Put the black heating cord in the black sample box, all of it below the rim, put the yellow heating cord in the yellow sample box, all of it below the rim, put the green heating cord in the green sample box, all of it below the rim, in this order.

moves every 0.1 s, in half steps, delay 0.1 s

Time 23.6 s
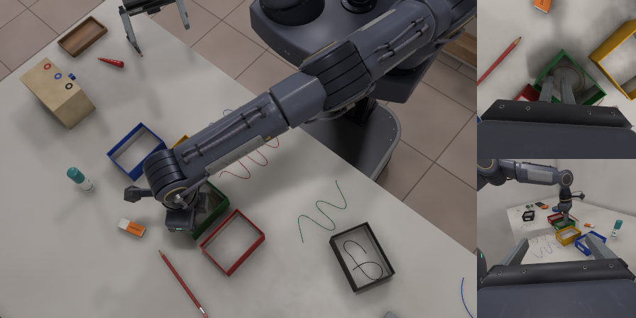C564 R442677411530520407405502470110e459596483 L456719320499600501510499600014e526643353

L504506498
hold
hold
L502498499
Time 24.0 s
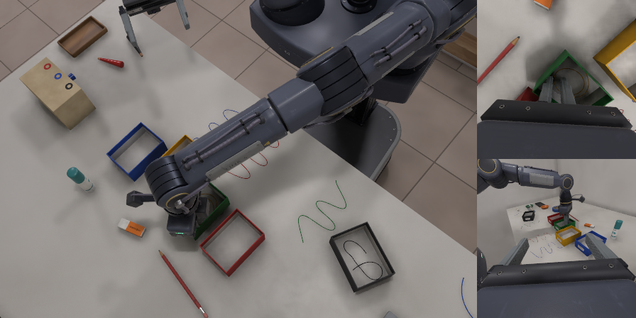C564 R442677411530520407405502470110e459596483 L457721319500600500510500600014e526645353

L503502496
L504506495
L504508495
L502506499
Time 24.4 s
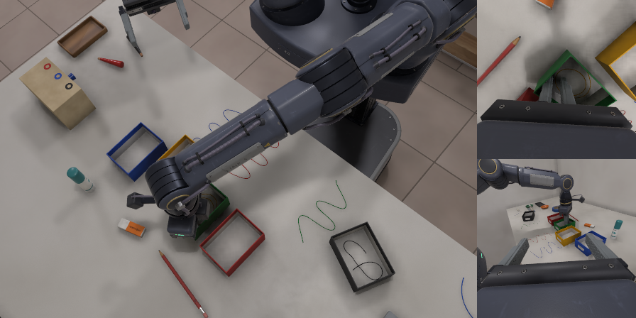C564 R442677411530520407405502470110e459596483 L457722318500600500510500600014e525646353

L503506501
L503506501
L503498501
hold
hold
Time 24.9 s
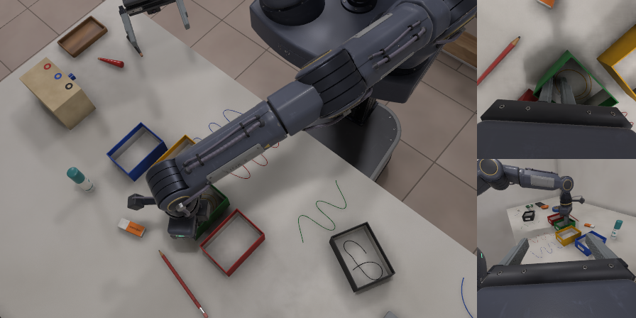C564 R442677411530520407405502470110e459596483 L457723318500600500510500600014e525647353

hold
hold
hold
L503498501500500500486
hold
L503500501
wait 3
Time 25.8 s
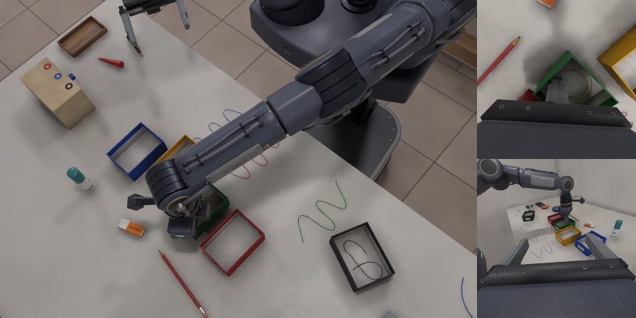C564 R442677411530520407405502470110e459596483 L456723318500600500510500600000e525647353

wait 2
L503496501
L505476509498498501500
L506450517497496504500
L507430519493488513500
L507422514489478519500
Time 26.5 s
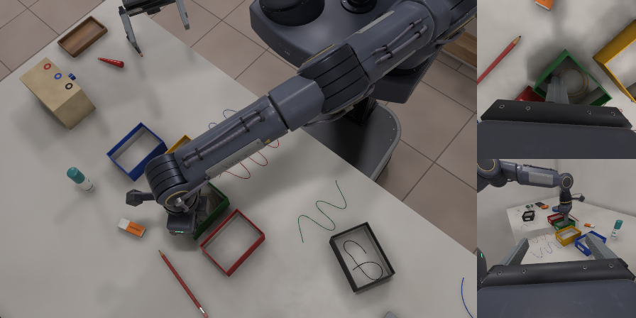C564 R442677411530520407405502470110e459596483 L457719320499600499508501600000e527642353

L508420512489474523500
L505422511489474523500
L505450506492484515500
hold
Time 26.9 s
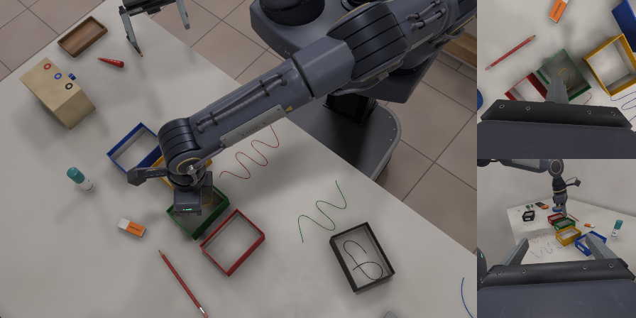C564 R442677411530520407405502470110e459596483 L458703322485598490491508599000e537623355

L503498501
hold
hold
hold
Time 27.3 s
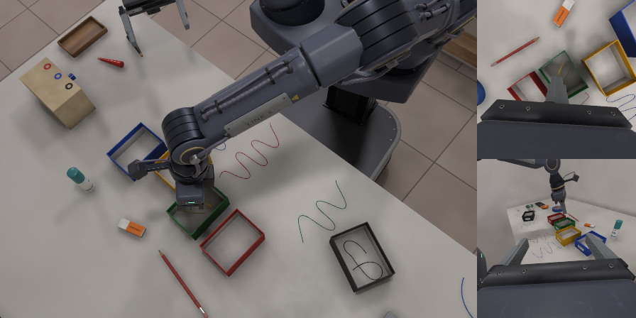C564 R442677411530520407405502470110e459596483 L458701323483598488488510599000e538620356

hold
L503454501500488504500
L500412504499476507500
L497386517498468510500
L494400532500468509500
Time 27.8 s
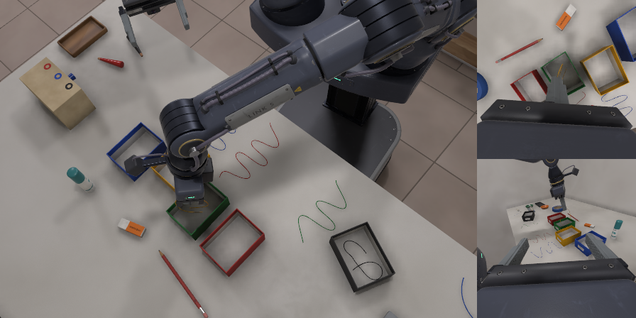C564 R442677411530520407405502470110e459596483 L457692323481597487480510598000e540616358

L487426549500468509500
L481450568500468509500
L477476582499470507500
L476492584499474507500
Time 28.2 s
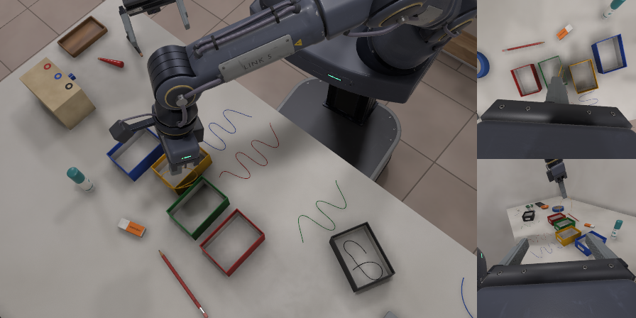C564 R442677411530520407405502470110e459596483 L454676333479596482458508590000e541608367

L477502579499478507500
L483502563500484504500
L488502547500488504500
L491500536501490502500
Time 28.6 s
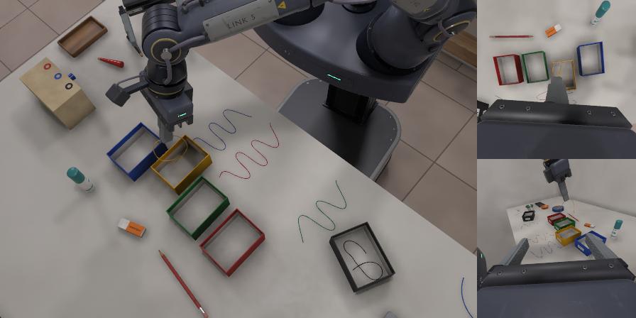C564 R442677411530520407405502470110e459596483 L449676348478595478444506582000e538604376

L498498519
L501498506
L502500499501500502500
hold
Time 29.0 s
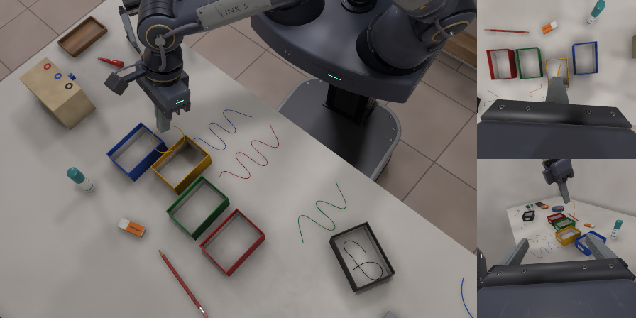C564 R442677411530520407405502470110e459596483 L448676353478595477440506580000e537604378

L503498501
hold
hold
hold
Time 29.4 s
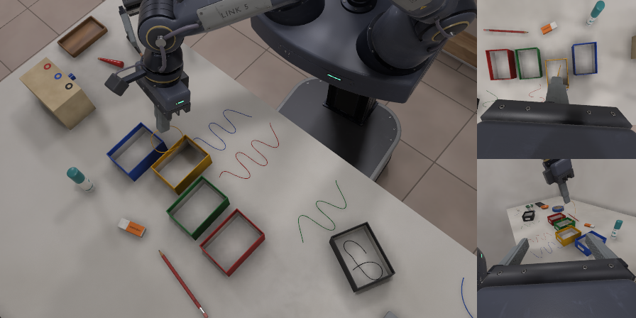C564 R442677411530520407405502470110e459596483 L448676353478595477440505580000e537604378

L504498500498500501500
hold
hold
L504516498
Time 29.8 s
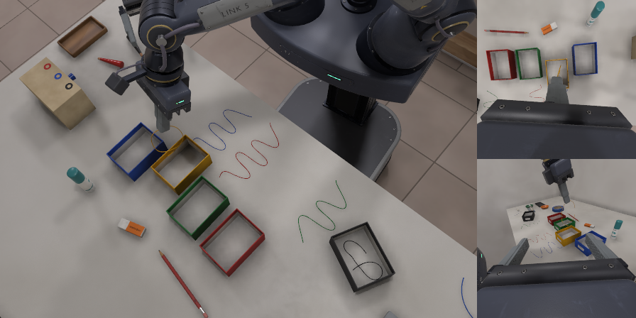C564 R442677411530520407405502470110e459596483 L448676353478595477440505580000e537604378

L504536498
L505560497
L504568498
L504578498e481524485
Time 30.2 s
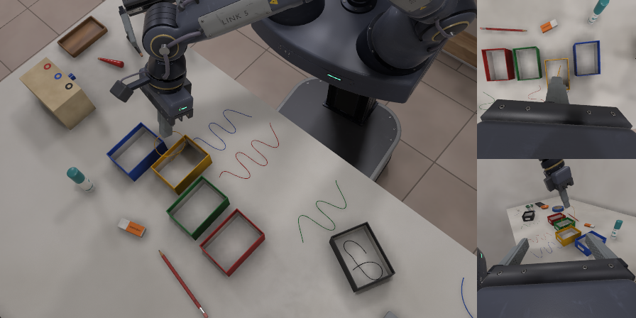C564 R442677411530520407405502470110e459596483 L448683352477595476440505580000e536605378

L502578499
L503578501
L504574500
L506570499
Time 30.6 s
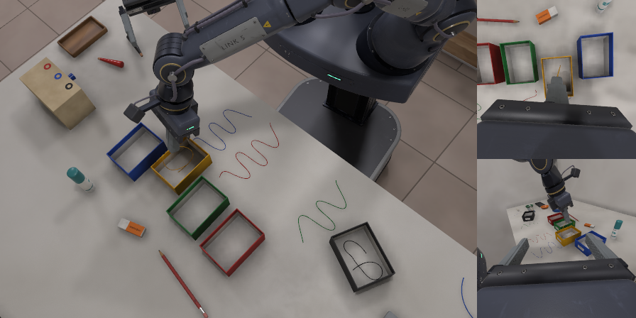C564 R442677411530520407405502470110e459596483 L448699352478595476440506580000e532610375

L505564497
L505562497
L505558497
L505546497
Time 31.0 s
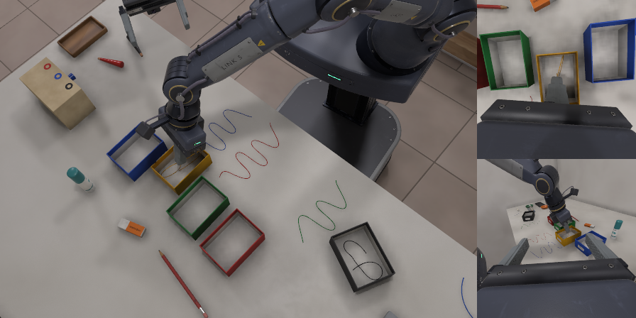C564 R442677411530520407405502470110e459596483 L449713351478595476440506580000e527615375

L504534498
L504518500
hold
hold
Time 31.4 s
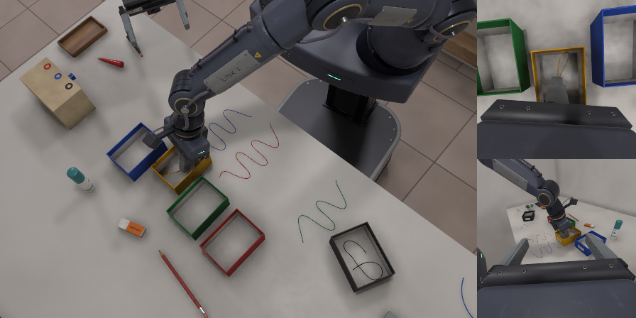C564 R442677411530520407405502470110e459596483 L449721351478595476440506580000e525618374

L502498499
hold
hold
hold
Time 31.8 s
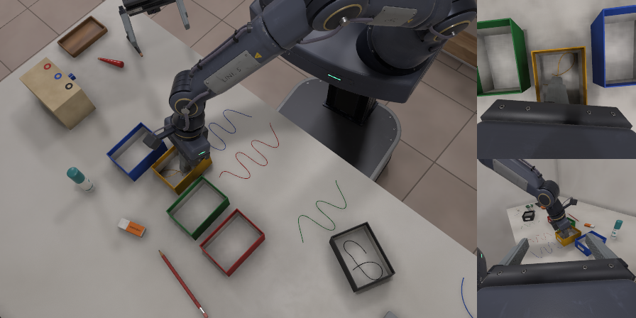C564 R442677411530520407405502470110e459596483 L449721351478595476440506580000e525619374

L503498501500500500514
hold
hold
hold
L504494503
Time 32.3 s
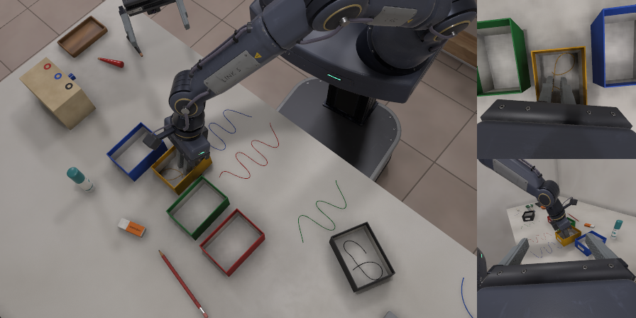C564 R442677411530520407405502470110e459596483 L449721351478595477440506580014e525619374

L509468509
L516438514
L517420516
L511416512504500500500
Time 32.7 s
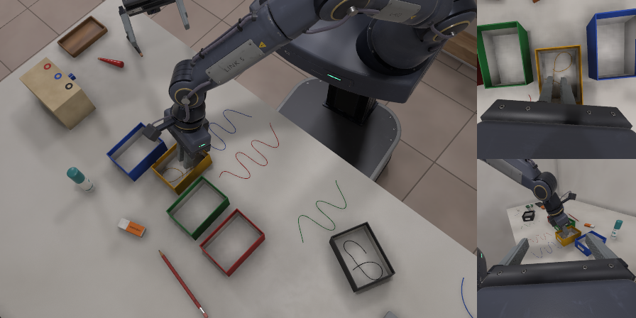C564 R442677411530520407405502470110e459596483 L451713353477595476440506580014e527615375

L494416501518500500500
L478416489529502499500
L482442487522502500500
hold
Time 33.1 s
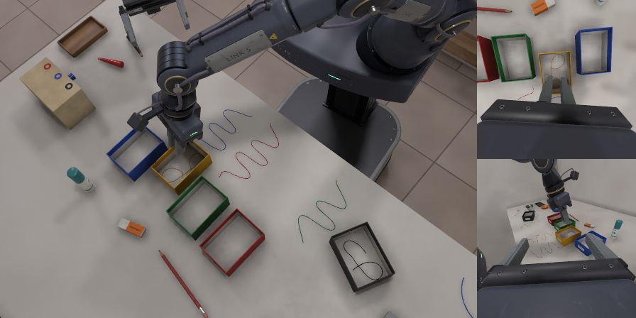C564 R442677411530520407405502470110e459596483 L448696352478597489440495580014e534610372

L502498504503500501500
hold
hold
hold
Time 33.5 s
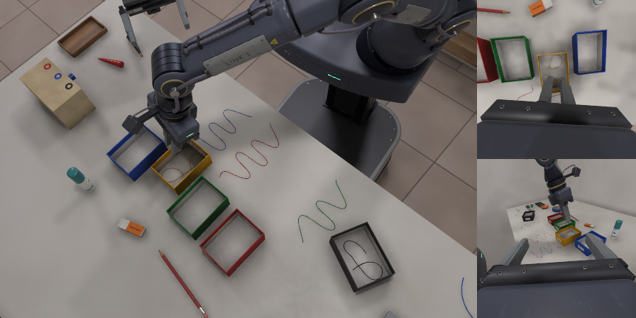C564 R442677411530520407405502470110e459596483 L448696352477597491441493580014e534611370

hold
L515496495500492500500
L530494489501484502500
L548492484503474505500
L562492480505466506500
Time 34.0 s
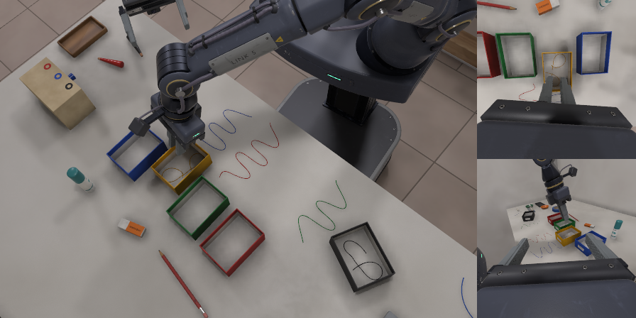C564 R442677411530520407405502470110e459596483 L452695351477597490435493576014e536610370

L568492479505462506500
L567492477505462506500
L566492480505462506500
L565494478505462506500
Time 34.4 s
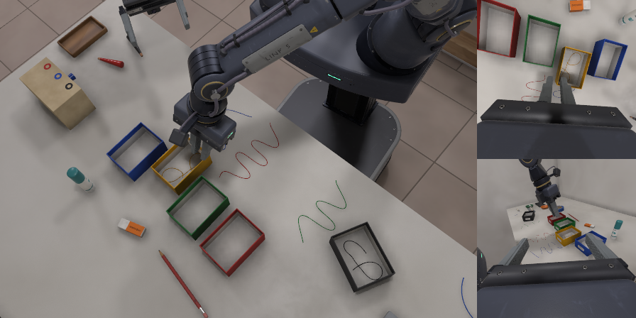C564 R442677411530520407405502470110e459596483 L465694346476596487418487555014e546602370

L567496477505462506500
L569498476505462506500
L568498479505464506500
L566500480505462506500e541482501
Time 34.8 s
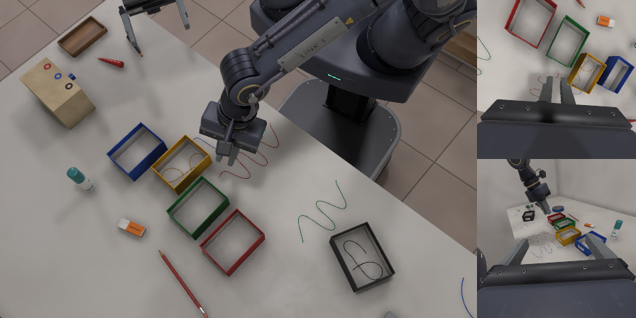C564 R442677411530520407405502470110e459596483 L478693342475596484407481531014e555596372

L565502478507462505500e538486503
L565504478507462505500e534486505
L567504477505462504500
L567506477505462504500
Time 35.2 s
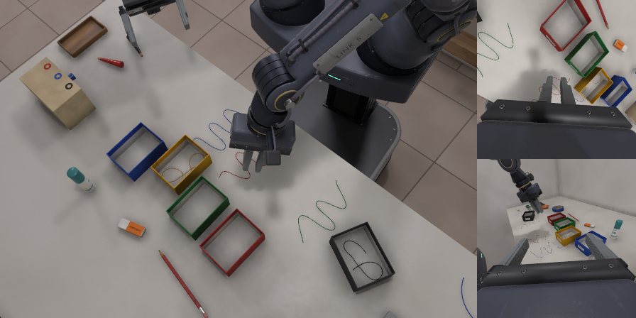C564 R442677411530520407405502470110e459596483 L491694337476595482403476504014e563593373

L567508477505462506500
L567508477505462506500
L566510480505464506500
L564512481505464506500
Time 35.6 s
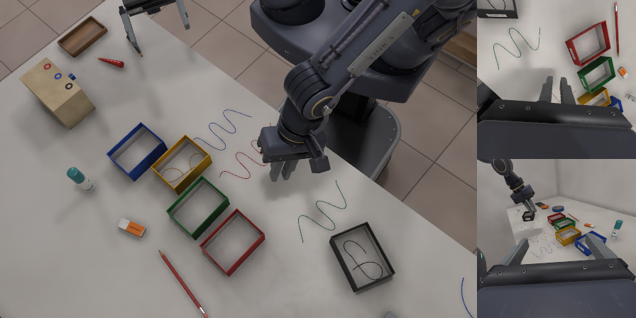C564 R442677411530520407405502470110e459596483 L504696333477595479407472477014e569590375

L567514477505462506500
L565512478505462504500
L567516477505462506500
L566516480505462506500
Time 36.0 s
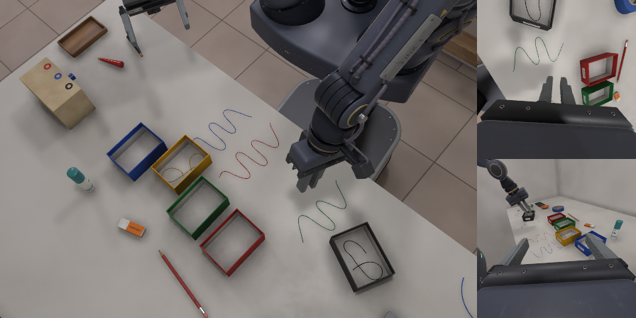C564 R442677411530520407405502470110e459596483 L517699328479595477417470452014e574589376

L565518478505462506500
L562518480505464504500
L554516482505470504500
L538510487502478504500
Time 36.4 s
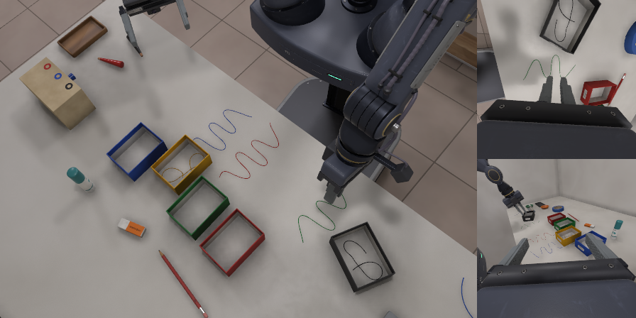C564 R442677411530520407405502470110e459596483 L530703324481595475434469431014e577588376

L523504493501488502500
L509500500500496500500
hold
L501500502
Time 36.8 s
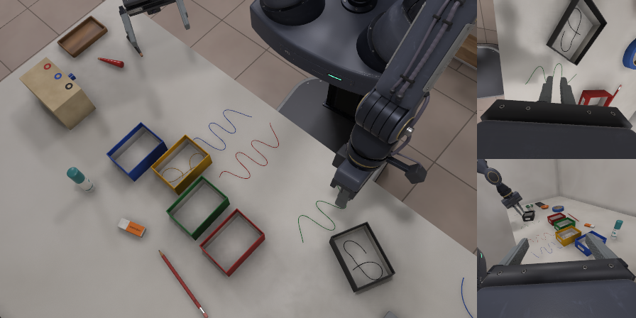C564 R442677411530520407405502470110e459596483 L534704322482595474440469426014e578588376

hold
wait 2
L498500501
hold
hold
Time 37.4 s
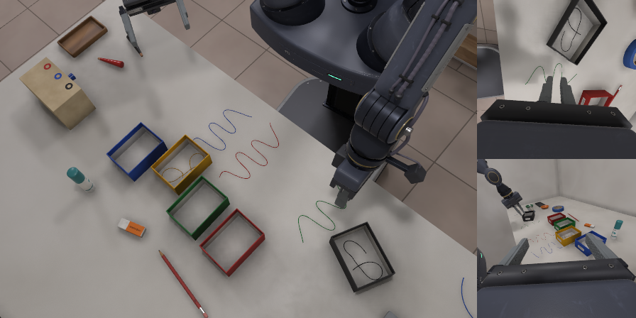C564 R442677411530520407405502470110e459596483 L533704322482595474440469426014e578589376

L503498501
hold
L498510501504502495500
L487530500514506488500
L477548498521510485500
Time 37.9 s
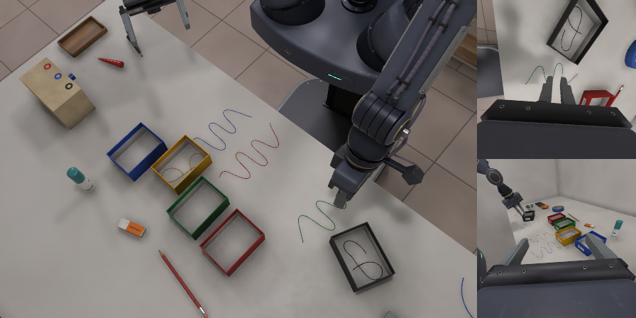C564 R442676411530520407405502470110e459596483 L533705322484596477438472426014e577589375

L474556498525512483500
L479554499524512481500
L485552501524512481500
L494542501518510486500
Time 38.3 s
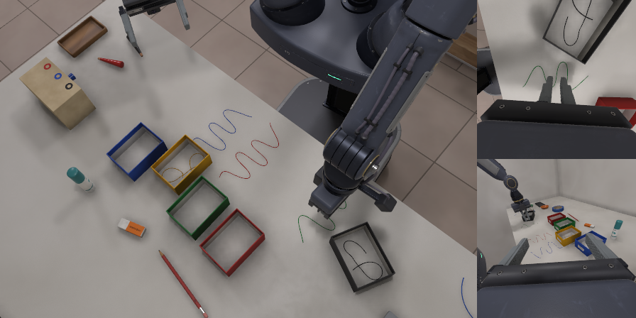C564 R442677411530520407405502470110e459596483 L528716322496600494430493429014e566597364

L500534500
L503522501
hold
hold
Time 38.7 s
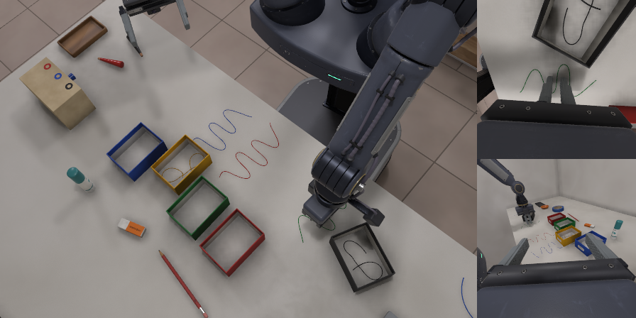C564 R442677411530520407405502470110e459596483 L527723322500600500428500431014e560603358

hold
L502500499
L502504499
L502506499
L503508501
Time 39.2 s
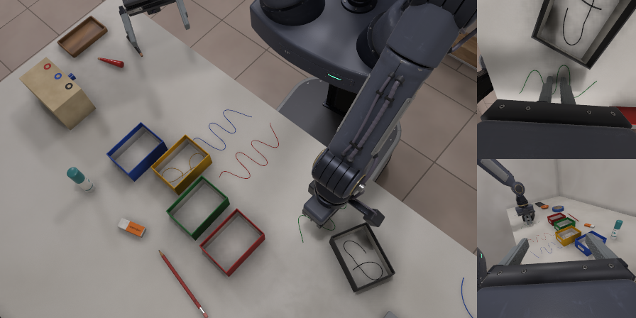C564 R442677411530520407405502470110e459596483 L527723322500600500428500431014e560603358

L503508501
L503498501
hold
hold
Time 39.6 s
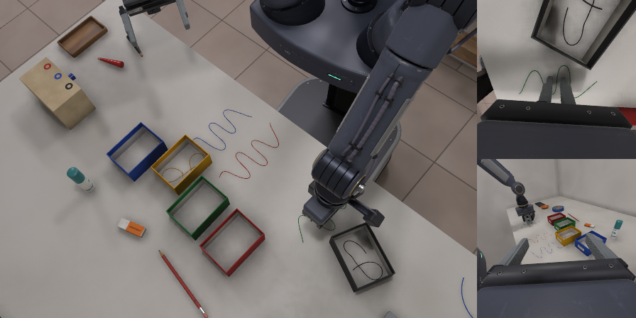C564 R442677411530520407405502470110e459596483 L527723322500600500428500431014e560604358

hold
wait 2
L500500500500500500486
hold
L503500501
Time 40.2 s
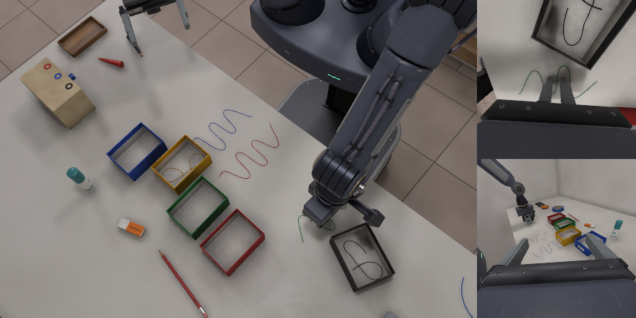C564 R442677411530520407405502470110e459596483 L527724322500600500428500431014e560604358

hold
hold
hold
L503494501
L503472501498502501500
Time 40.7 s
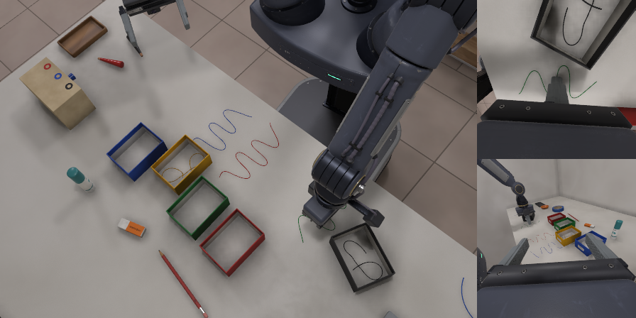C564 R442677411530520407405502470110e459596483 L527724322500600500428500431000e560604358

L501444502493506504500
L501426502486516507500
L503422501480522510500
L502422499477526512500
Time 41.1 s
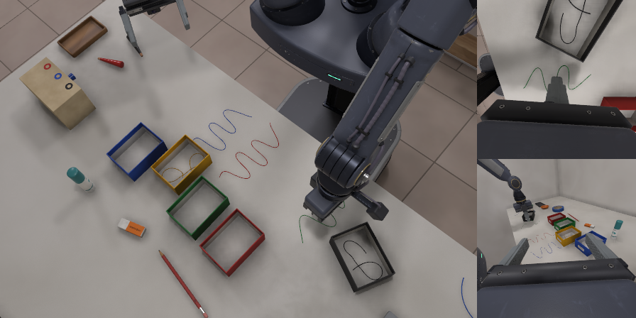C564 R442677411530520407405502470110e459596483 L527715322498600495424495435000e565598363

L500430500479524511500
L501458502488516506500
L503484501
hold
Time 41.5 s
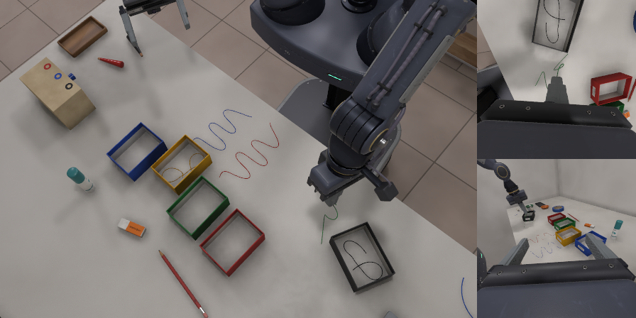C564 R442676411530520407405502470110e459596483 L527701322489598483416482449000e575591372

hold
hold
hold
hold
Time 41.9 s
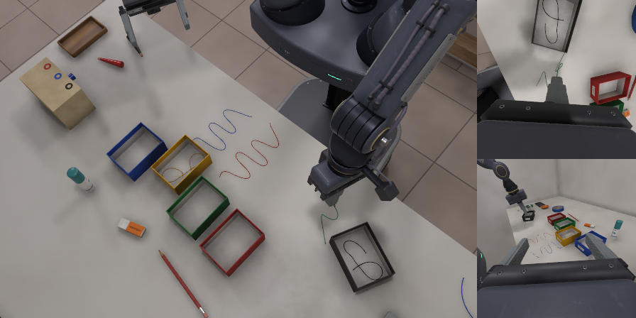C564 R442677411530520407405502470110e459596483 L527701321489598483416482449000e575591372

L496452502497510499500
L487408502493522499500
L468390503491530500500
L446404505491532500500
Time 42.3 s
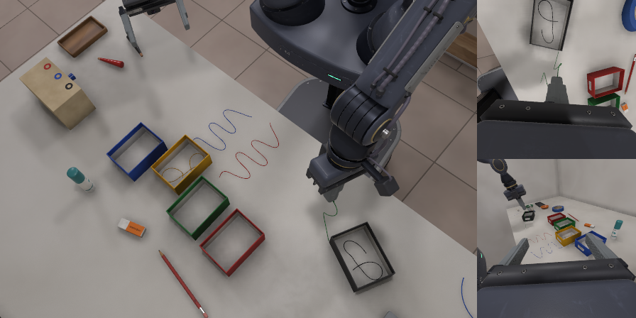C564 R442677411530520407405502470110e459596483 L526692322488598482412481456000e580588375

L420424505492532497500
L403448509492530497500
L390470509492530497500
L386484511493528499500
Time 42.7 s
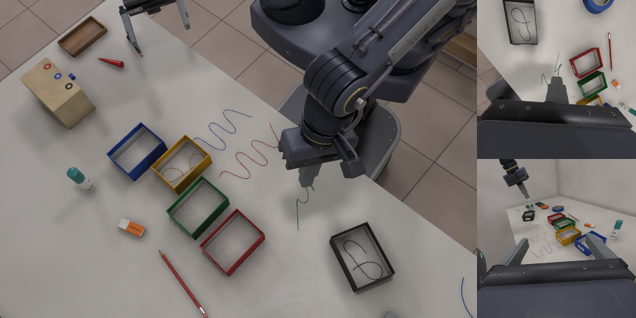C564 R442677411530520407405502470110e459596483 L511676323485597479405480477000e578588377

L384492510493526499500
L386494509491524500500
L384494510491526500500
L390494509493526499500
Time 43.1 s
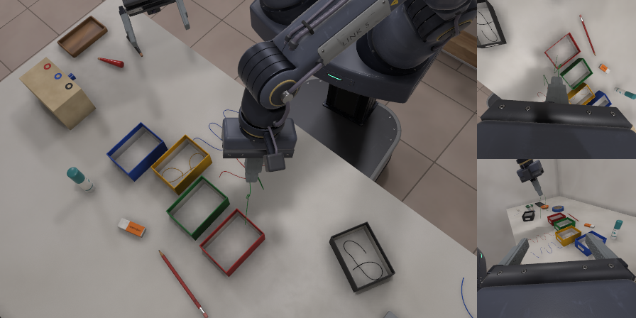C564 R442677411530520407405502470110e459596483 L487674324482596477402481497000e562592374

L401494508494522501500
L417496509494518501500
L442496505496514500500
L459496503498510501500
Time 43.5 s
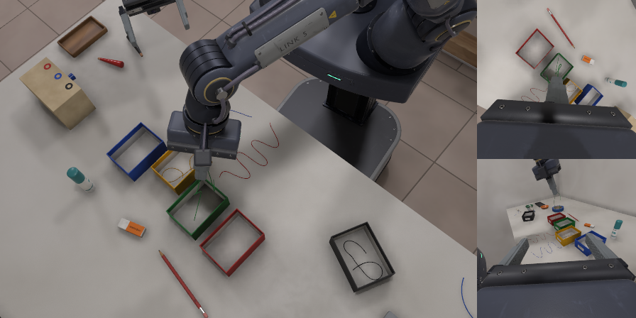C564 R442677411530520407405502470110e459596483 L466673326479595476403482513000e548599373

L480498501498506501500
L494498501
hold
hold
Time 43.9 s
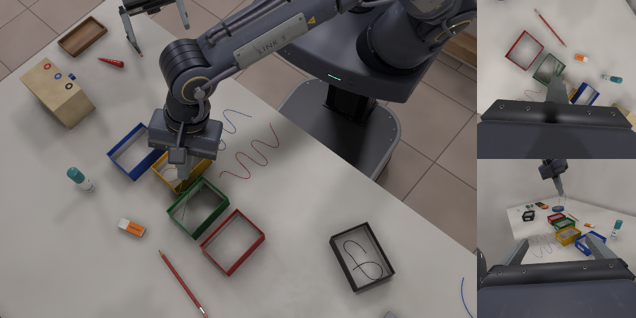C564 R442677411530520407405502470110e459596483 L460673326478595476403482519000e543602373

hold
hold
L504498500
L506498499
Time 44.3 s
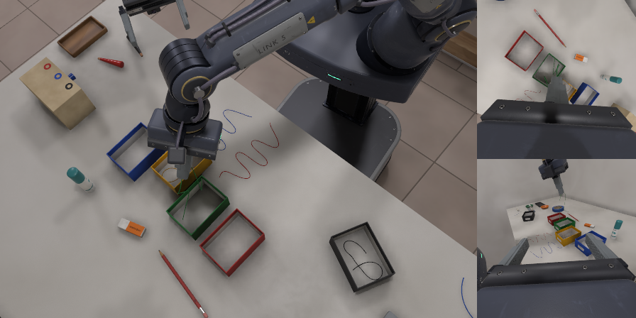C564 R442677411530520407405502470110e459596483 L460673326478594476403482519000e543602373

hold
L504498500
hold
hold
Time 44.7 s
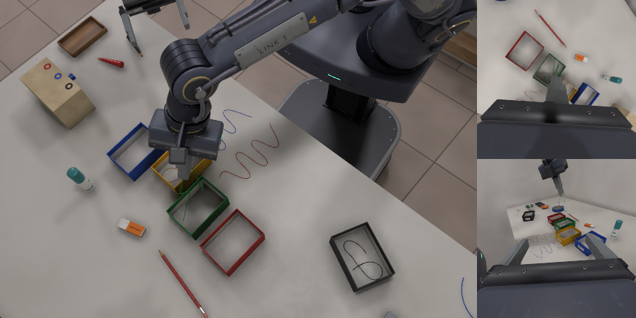C564 R442677411530520407405502470110e459596483 L460673326478594476403482519000e544602372

hold
hold
hold
hold
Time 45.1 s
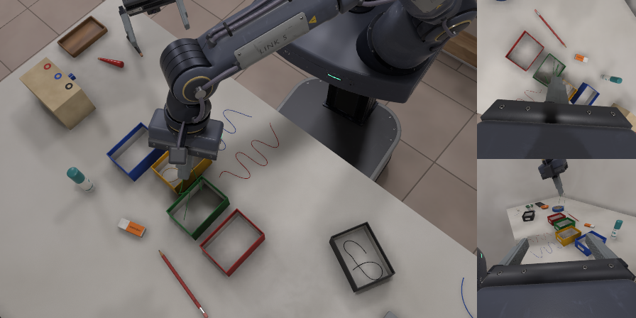C564 R442677411530520407405502470110e459596483 L460673326478594476403482519000e544602373

hold
hold
hold
hold
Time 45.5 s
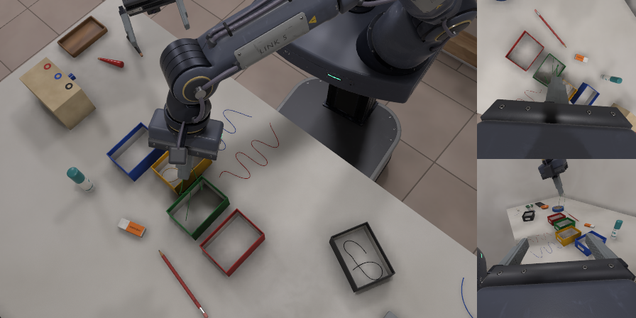C564 R442677411530520407405502470110e459596483 L460673326478594476403482519000e544602373

hold
hold
hold
hold
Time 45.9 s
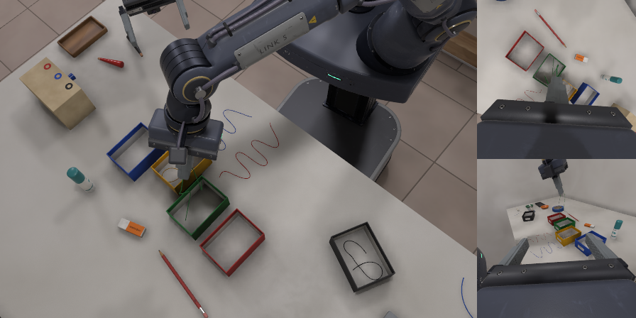C564 R442677411530520407405502470110e459596483 L460673326478594476403482519000e544602372

hold
hold
hold
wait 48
L502518499
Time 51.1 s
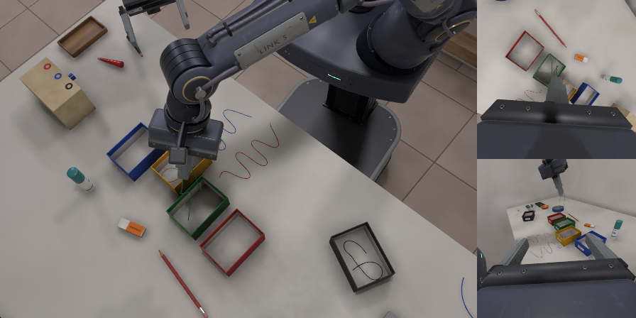C564 R442677411530520407405502470110e459596483 L460673326478594476403482519000e544602372

L499538498
L499564498
L500576500
L503584501
